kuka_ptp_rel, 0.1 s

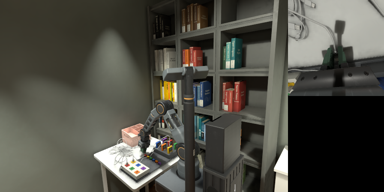R joints 2 30 113 0 23 0, 526 -16 36, 24 -1 -97, -4 -100 -1, 15. Torso joints 400. Base. Camera -495 832 762, 74 -65 -18, -67 -74 -6

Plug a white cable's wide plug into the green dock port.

PTP_REL {A1 0.13, A2 -0.21, A3 0.49, A4 0.39, A5 -0.67, A6 -0.69}
GRIP(0.2)
